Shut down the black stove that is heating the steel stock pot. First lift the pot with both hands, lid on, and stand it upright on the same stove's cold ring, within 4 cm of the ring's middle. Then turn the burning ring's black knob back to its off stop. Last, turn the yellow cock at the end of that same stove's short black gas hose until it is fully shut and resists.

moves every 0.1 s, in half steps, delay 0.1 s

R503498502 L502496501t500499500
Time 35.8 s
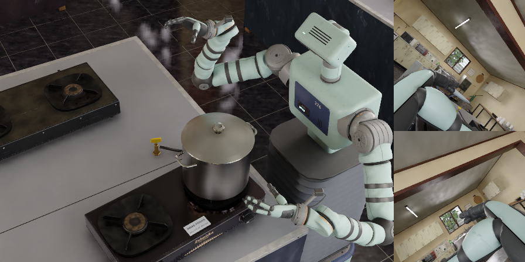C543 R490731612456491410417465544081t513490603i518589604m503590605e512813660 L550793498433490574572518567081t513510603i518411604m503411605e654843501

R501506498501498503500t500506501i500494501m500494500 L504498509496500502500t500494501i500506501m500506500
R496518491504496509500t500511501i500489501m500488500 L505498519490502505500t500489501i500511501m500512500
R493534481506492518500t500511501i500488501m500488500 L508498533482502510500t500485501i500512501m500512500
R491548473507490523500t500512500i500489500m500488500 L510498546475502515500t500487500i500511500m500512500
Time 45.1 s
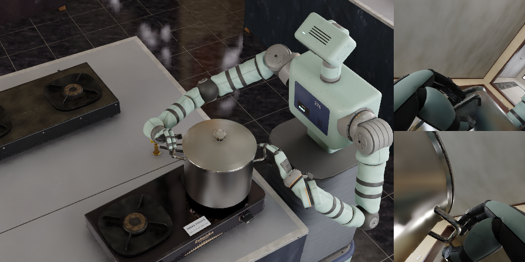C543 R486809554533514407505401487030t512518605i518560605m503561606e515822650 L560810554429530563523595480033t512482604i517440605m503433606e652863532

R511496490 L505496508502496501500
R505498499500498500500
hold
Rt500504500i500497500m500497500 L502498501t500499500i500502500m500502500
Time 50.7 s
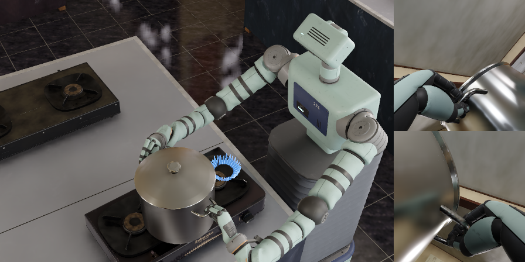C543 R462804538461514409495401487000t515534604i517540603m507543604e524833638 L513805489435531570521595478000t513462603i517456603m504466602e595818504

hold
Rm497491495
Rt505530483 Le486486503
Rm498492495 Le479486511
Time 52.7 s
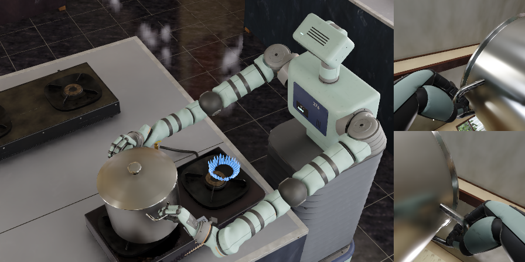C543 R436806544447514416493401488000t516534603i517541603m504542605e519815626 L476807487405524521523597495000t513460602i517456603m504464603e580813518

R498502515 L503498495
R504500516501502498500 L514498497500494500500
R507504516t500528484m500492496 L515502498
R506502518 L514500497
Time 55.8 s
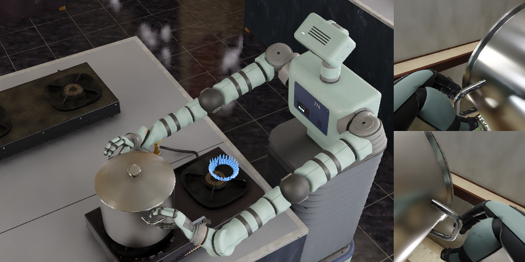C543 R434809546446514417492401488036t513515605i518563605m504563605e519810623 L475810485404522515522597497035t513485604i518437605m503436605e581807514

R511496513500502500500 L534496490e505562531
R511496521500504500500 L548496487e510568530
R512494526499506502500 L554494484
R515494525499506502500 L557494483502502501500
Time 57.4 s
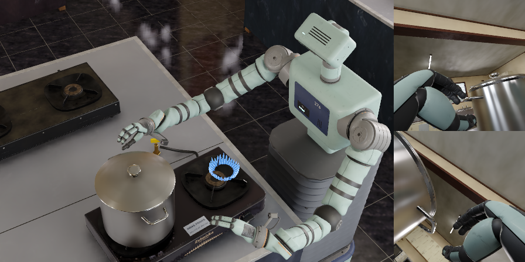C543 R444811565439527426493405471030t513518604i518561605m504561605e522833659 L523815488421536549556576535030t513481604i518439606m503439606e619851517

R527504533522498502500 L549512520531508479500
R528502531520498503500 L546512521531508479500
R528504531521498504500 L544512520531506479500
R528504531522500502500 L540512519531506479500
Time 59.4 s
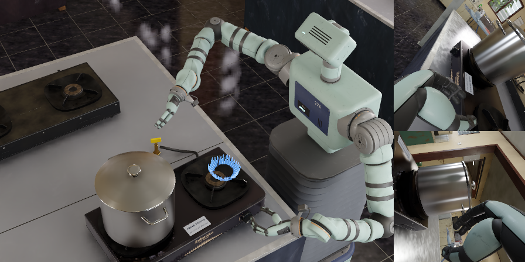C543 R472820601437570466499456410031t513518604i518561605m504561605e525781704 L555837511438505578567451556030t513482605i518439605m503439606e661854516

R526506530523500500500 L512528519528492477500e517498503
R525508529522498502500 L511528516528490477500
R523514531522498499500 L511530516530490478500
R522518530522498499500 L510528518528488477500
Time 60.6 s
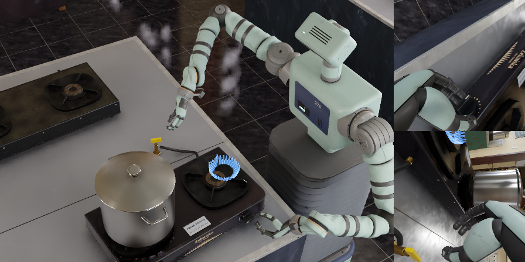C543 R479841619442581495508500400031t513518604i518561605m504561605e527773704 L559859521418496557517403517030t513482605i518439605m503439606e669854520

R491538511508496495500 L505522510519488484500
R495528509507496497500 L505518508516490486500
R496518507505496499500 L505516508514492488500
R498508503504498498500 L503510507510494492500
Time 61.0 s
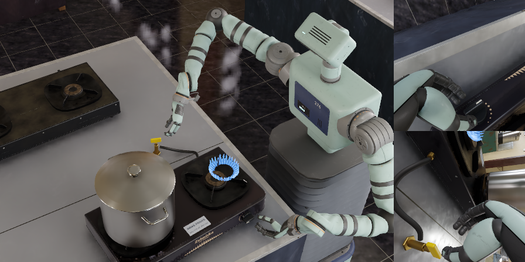C543 R476849621445583498512505401031t513518604i518561605m504561605e524774702 L559864523413499549504400504030t513482605i518439605m503439606e669855521

L502504504
hold
L503496499500500500500
hold
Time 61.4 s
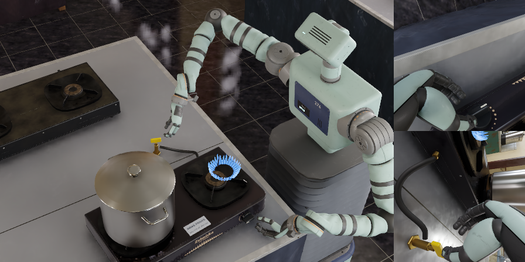C543 R476850622446584498512506401031t513518604i518561605m504561605e524774702 L559866524412500547501400501030t513482605i518439605m503439606e669855521

R503498499 Li500501500m500501500
L494498506
L484498511
L477496514
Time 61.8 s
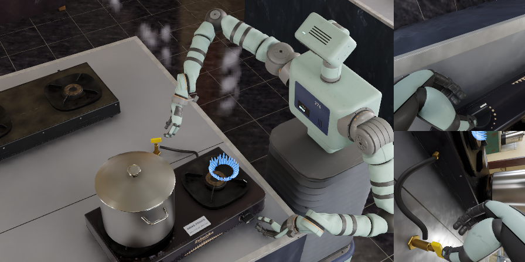C543 R476850622445584498512506401031t513518604i518561605m504561605e524774702 L558865524412500547501400501030t513482605i518440605m504439606e667855521

L475496515t500499500i500501500m500502500
L478498513t500495500i500506500m500506500
L481498512
L488496509t500495500i500506500m500506500e481508507
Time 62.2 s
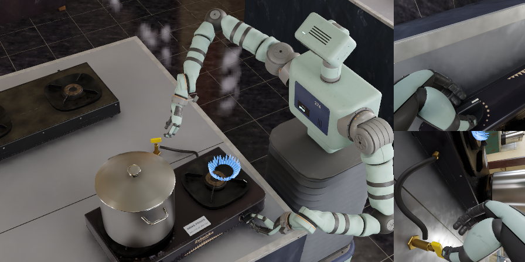C543 R476850622446584498512506401031t513518604i518561605m504561605e524774702 L553866527412500547501400501025t513480605i518443606m503443606e663857521

Lt500495500i500506500m500505500
Lt500496500i500506500
Lt500496500i500506500m500506500
L491492506t500495500i500506500
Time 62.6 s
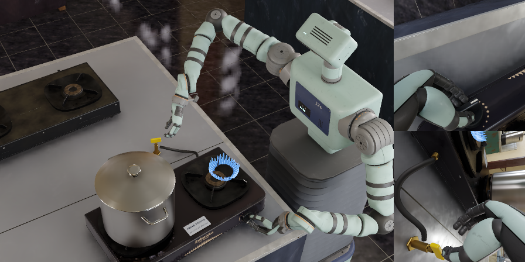C543 R477850621445584498512506401031t513518604i518561605m504561605e524774702 L553866527412501547500400501015t513475605i518450606m503444605e662857522

Lt500499500i500506500
L491492506499500506500i500505500
L491494506494502513500t500500499i500501499m500506499
L491494506489506519500i500501499
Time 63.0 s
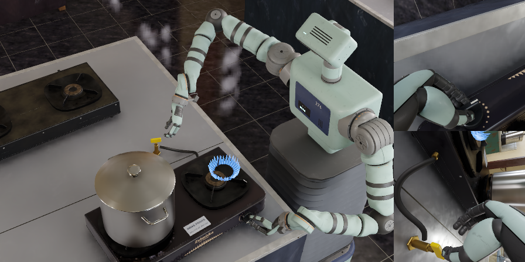C543 R477850621445584498512506401031t513518604i518561605m504561605e524774702 L553866527412500548502400503013t513474605i518453607m503445606e662857523

L490492505483508525500i500501499m501506500
L491492504481508528500i500500499m501505500
L492492505480510530500t499499500i500501499m501504501
L494492506478512529500i500501499m500504501
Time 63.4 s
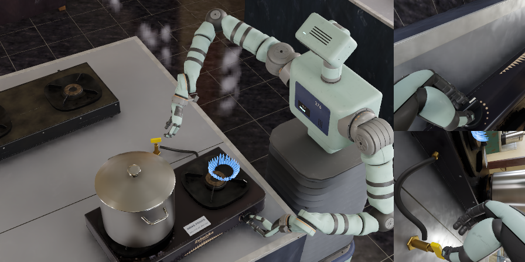C543 R476850621445584498512506401031t513518604i518561605m504561605e524774702 L552866527416492554519403515010t513475604i518453607m504451604e664859527

L494492506476514528500i500502498
L493492503474514527500m500504501e493508515
L493492503476514525500t500499500i500503498m500504500
L495492504474512524500t500491498i499513497m500500499
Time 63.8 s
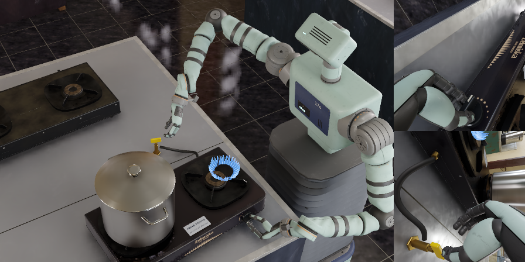C543 R476850621445584498512506401031t513518604i518561605m504561605e524774702 L552866527425487565539413529010t513475605i518450607m504456605e664860529

L495490504472514523500t501479493i498521493m500502498
L495490504472514523500t502469486i497529487m500505496
L495490504472514523500t502469485i497529486m500508495
L498490503470512522500i495525487m501510494
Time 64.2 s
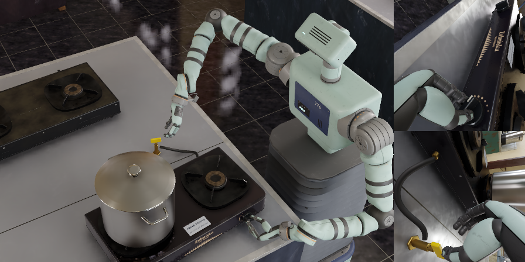C543 R476850621445584498512506401031t513518604i518561605m504561605e524774702 L551866527434490574556427540005t511472604i520454607m503455605e663860530

R502496504 L500490504469512521500t506471486m501511494
L499490506468512518500t507471486e489504507
L500490504468512518500
L499492506468510518500
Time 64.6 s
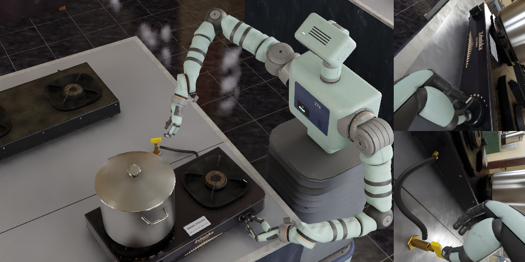C543 R476850621445584498512506401031t513518604i518561605m504561605e524774702 L551866527441499581568446549005t511472604i519454607m503454605e662861530

L500492507465510519500
L500490507465510519500
L500490507466508517500
L502492508466506517500
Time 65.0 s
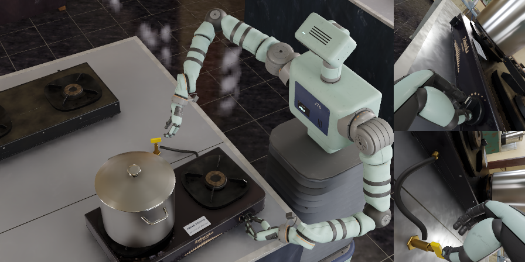C543 R476850621445584498512506401031t513518604i518561605m504561605e524774702 L551865527445512583577469555005t511472604i519454607m502455605e661861532

L502492508466506517500
L501492510466504517500
L503492511465504519500e495510523
L503492511465502519500
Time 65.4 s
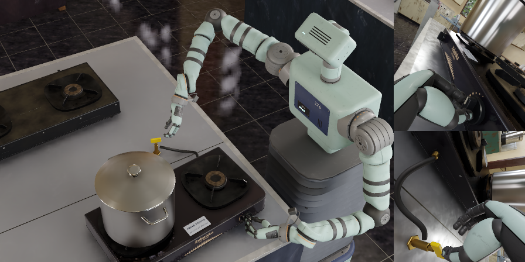C543 R476850621445584498512506401031t513518604i518561605m504561605e524774702 L551865526444525579581492559005t512472604i519453607m502456604e661862535

L502492513465502519500
L502494513467502520500
L502494513470500519500
L502496513475500515500
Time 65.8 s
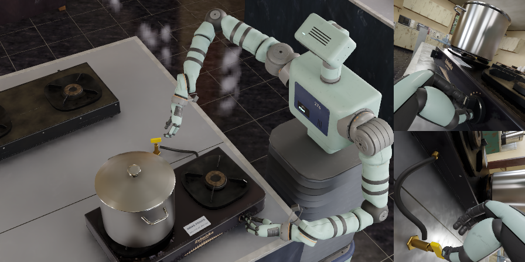C543 R476850621445584498512506401031t513518604i518561605m504561605e524774702 L551865526440535572579518558005t513472604i519453607m502456604e662864540

L502496513481502512500
L500496512489502507500
L500496512493502503500
hold
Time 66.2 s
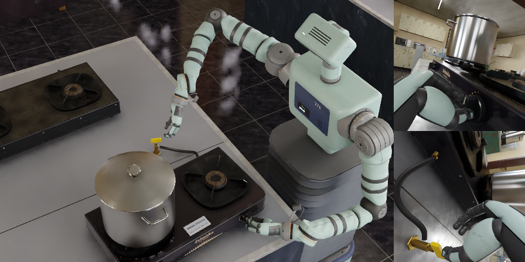C543 R476850621445584499512506401031t513518604i518561605m504561605e524774702 L551865526436538567577530556005t514472604i518453607m503456604e662864543

hold
R495508504t500499500m500501500 L501496505t502479492i498519492m501507496
R488520504 L503494499500500500500t501493498i499506498m501502499
R484524504 L512488488t500501500i500499500m500499500
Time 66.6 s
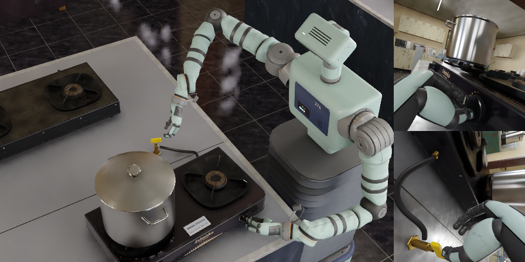C543 R475851621446584498512506401031t513518604i518561605m504561605e523775701 L551865526436538567577531556005t514473604i518453607m502456604e662864542

R485524502499498502500 L523482477t500501500i501498500m500498500e513494487
R486520501 L534478467t500501500i501498500m500498500e519490481
R489518498t500502500i500498500m500498500 L538476460t500502500i500499500m500497500e523488474
R489518498t500504500i500495500m500496500 L541470455t499506500i500492499m500492500e524486468
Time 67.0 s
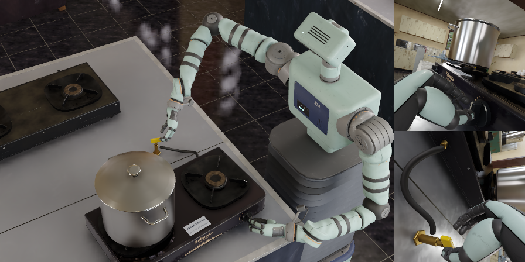C543 R471857622445584497513506401032t513517604i518561605m504562605e521778698 L556861521436538567577530556009t514474605i518451607m503454604e666862538

R491516499m500496500 L543466449t499510500i499488499m500487501
R495508501t500503500i500495500m500496500 L543460444t499509500i500488499m500486501
Rt500503500i500495500m500496500 L540458445t499499500i500499499m501497501
Ri500495500m500496500 L534464455t500501500i500498499m501496500
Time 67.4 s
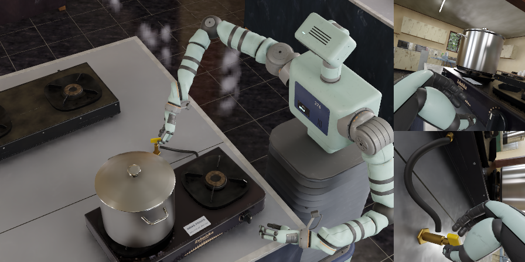C543 R469861622445584498513506401023t513521604i518555605m504557605e520779697 L565854509436538567577530556030t513483605i518440606m503441605e672857530

Rt500503500i500495500m500496500 L526474469t500506500i500494500m501493500
Rt500503500i500495500m500495500 L514486485t500513500i500487500m500486500
Rt500503500 Lt500512500i500487500m500487500
R501496498502508497500t499503500i500500499m500495500
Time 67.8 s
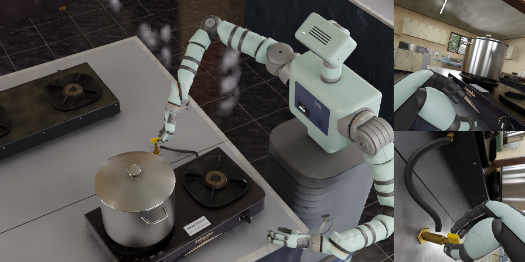C543 R469860622445583498513506401015t513524604i518551606m504552605e520779697 L569850504436538567577531556044t513489605i518433606m503433605e674855527

R501496498501516494500t499503500i500501499m500499500
R500498496501524491500t500503501m500501500
R500496496500530488500t500504500
R499496495500534488500t500504500i500501500
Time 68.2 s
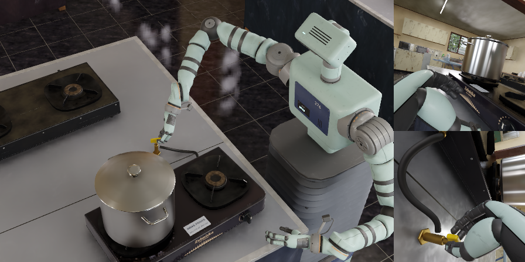C543 R469860621450587506499506400012t513527605i518551605m504551605e519782696 L569850504436538567577531556055t513494605i518427605m503427605e674855527

R499496495499536490500t500505500
R500494493497536489500t500505500i500501501
R500494493497536486500t501511496i500494498m500496498
R497496493496536488500t503522490i499487495m500492497
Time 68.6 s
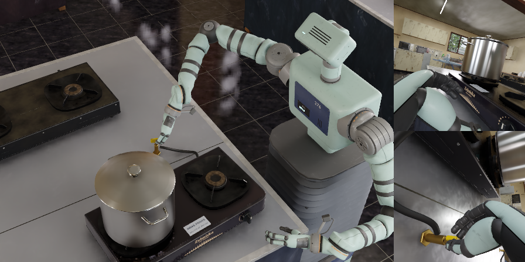C543 R469860621461591517473507404011t512529605i518553605m504552605e518784694 L569850504436538567577531556055t513494605i518427605m503427605e674855527

R498496492496536488500t505531483i499481491m500489495
R495494492494536487500i499487494
R495494492493536489500m500487494e489500479
R494494494492536490500
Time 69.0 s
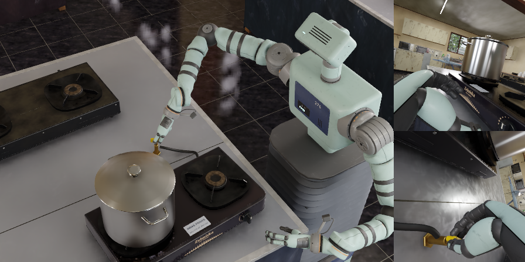C543 R469860620476595522449507414005t511531604i517544602m503552605e516785691 L569850504436538567577531556055t513494605i518427605m503427605e674856527

R493494496492536490500i500489495m501488495
R493494496492536490500
R492494498492536490500
R491494499489536491500
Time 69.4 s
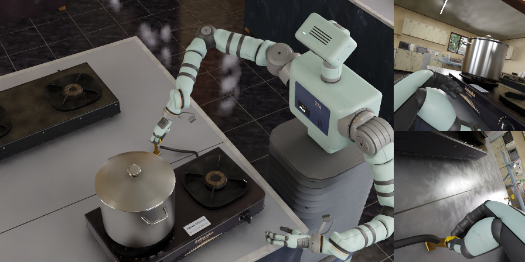C543 R468860618489597521429507430005t511530604i515544602m504551604e515786689 L569850504436538567577531556055t513494605i518427605m503427605e674856527

R491494499488538493500
R490496501490538494500
R490496501490536494500
R491494504487536494500
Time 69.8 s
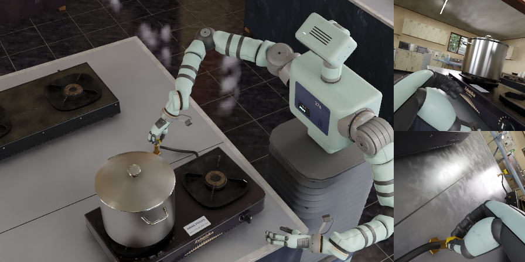C543 R468860618500599515413507452005t511530604i515544602m504550604e514787687 L569850504436538567577531556055t513494605i518427605m503427605e674856527

R491496504487538494500
R490496505489536495500
R490496505488534497500
R490496505491532499500
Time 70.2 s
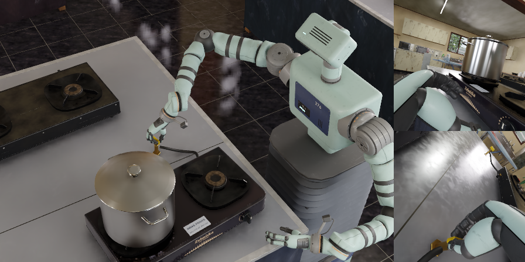C543 R467860617506600505403507476004t510530604i515544602m504550604e513788686 L569850504436538567577531556055t513494605i518427605m503427605e674856527

R490496505496530500500
R489496507498528499500
R489496507500526500500t507531484m499492497e492494479
R489496507500524500500e492494479
